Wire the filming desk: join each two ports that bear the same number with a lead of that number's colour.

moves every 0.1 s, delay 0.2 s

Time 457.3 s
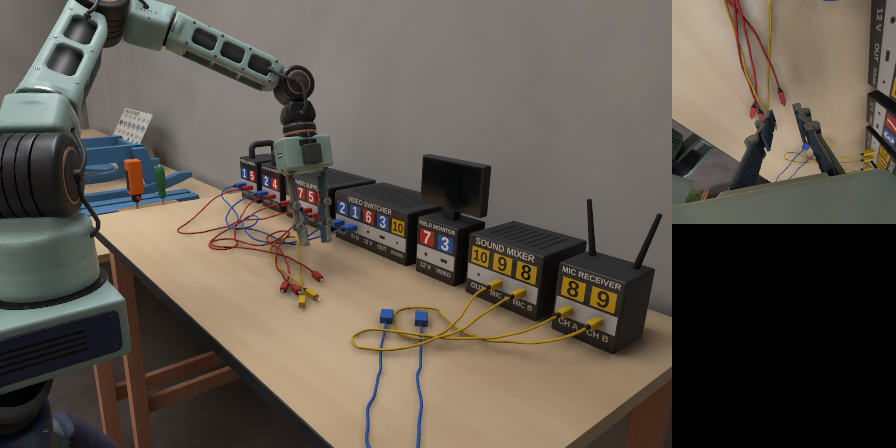C517 R488582493513595473590500544034e400482487

R500506500
hold
hold
hold
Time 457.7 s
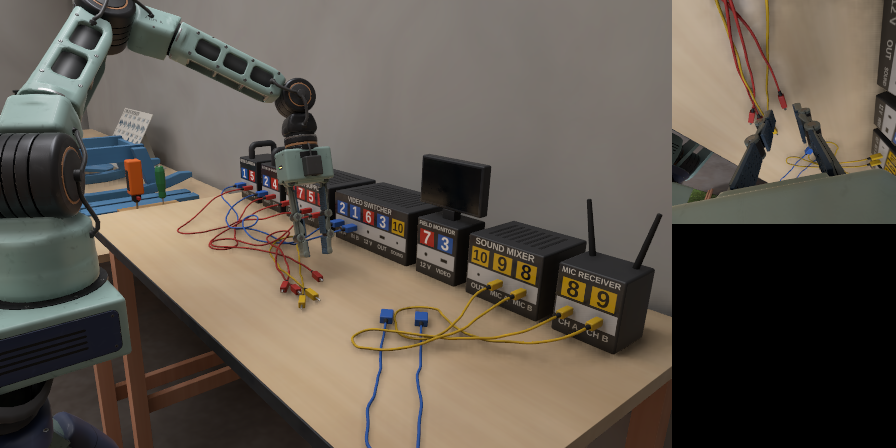C517 R488587492513595472590500543034e401484489

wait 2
R500503499500500500488
R500506499
R501510498500499500500
R501512498
R501516499
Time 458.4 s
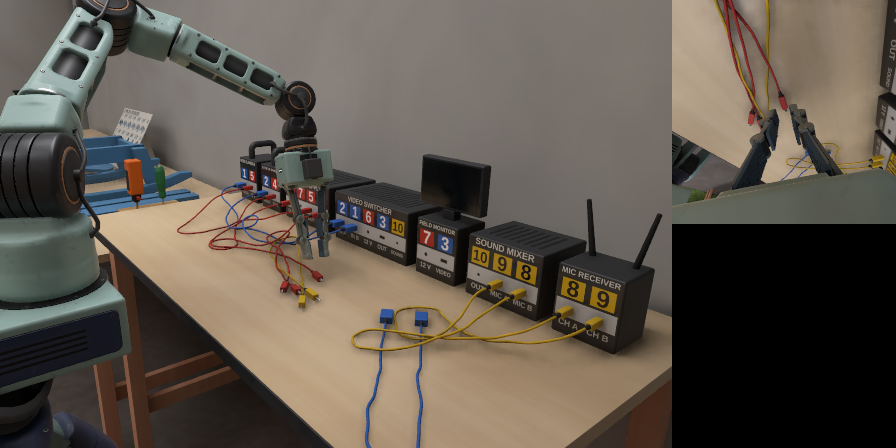C517 R488588492514595472590500544022e401485489

R500519500
R500516500
R500510500501500500478
hold
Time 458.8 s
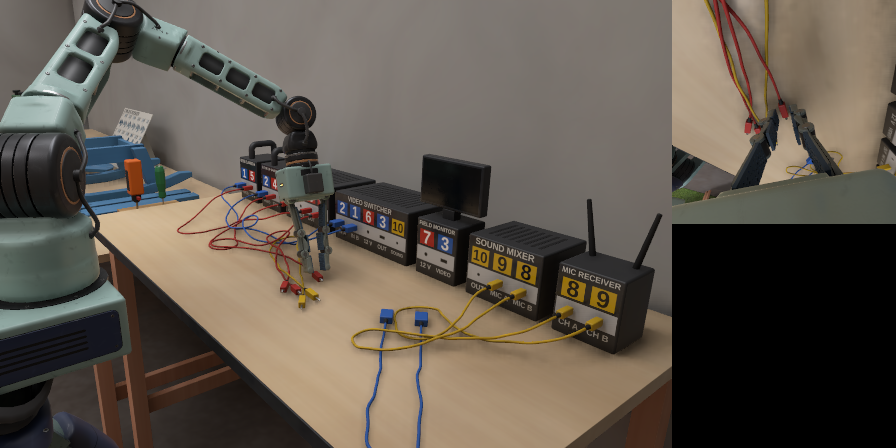C517 R488595491514595472590500544022e403488491

R500501500500500500500
hold
hold
hold
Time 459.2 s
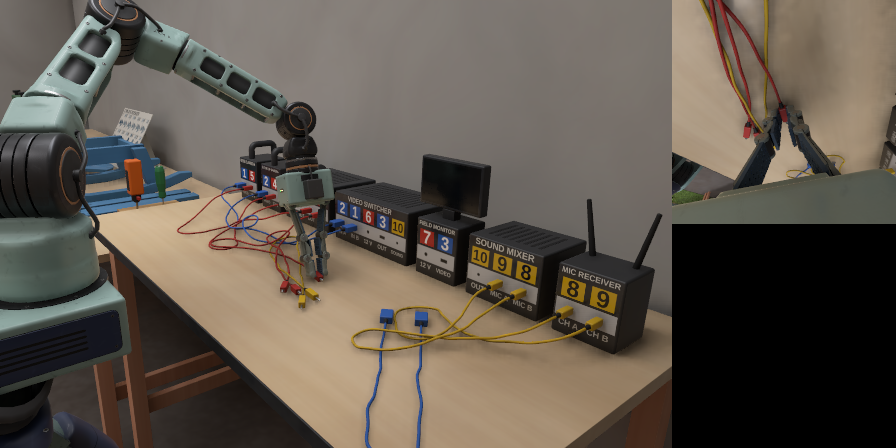C517 R488597491514595472590500544011e403489492

hold
hold
R500491500
R500480500500499500500
R501470502500495500500
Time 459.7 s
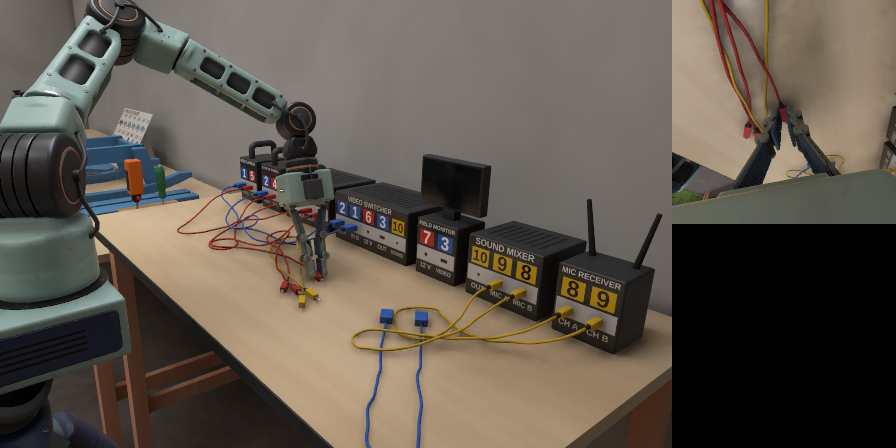C517 R488597491514595472590500544011e403489492

R503466506500489500500
R506473512500478500500e494483488
R509486518499468500500
R511495522499461500500
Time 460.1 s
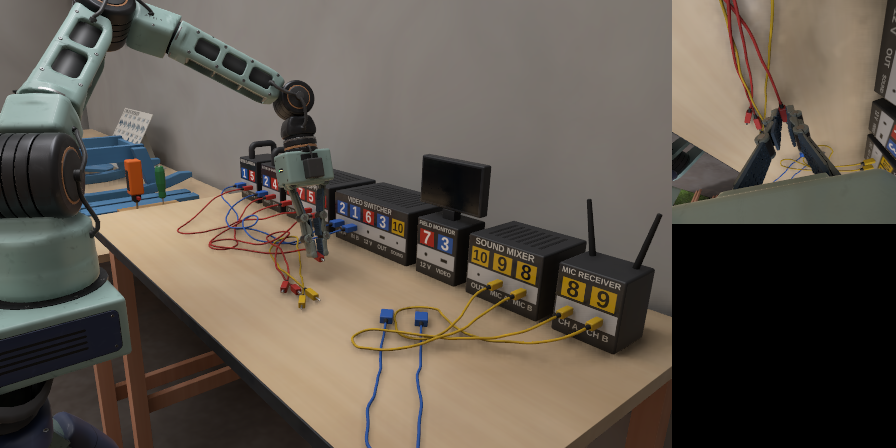C517 R489586493516595474586500552011e401482487

R512499523500458500500
R512500523501458499500
R511500523501458499500
R511499523501457500500
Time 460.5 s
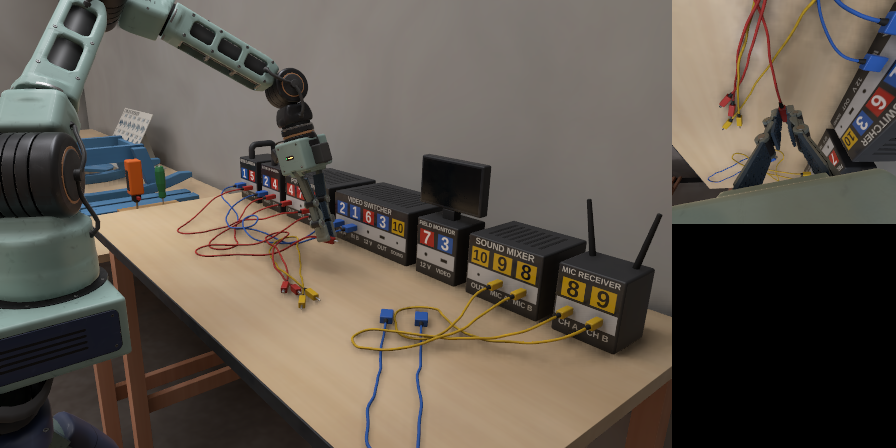C517 R493582502527595485545501589011e402475481

R511499523501457500500
R511499523501458500500
R510500521501462500500
R512505519501472500500
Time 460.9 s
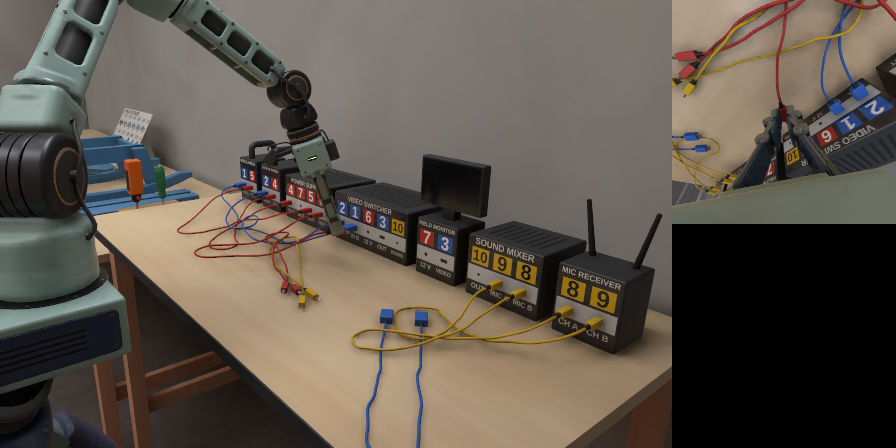C517 R498582512531595506482500598011e413466472

R513510516501482500500
R512513513500491500500
R511512509
R507507506
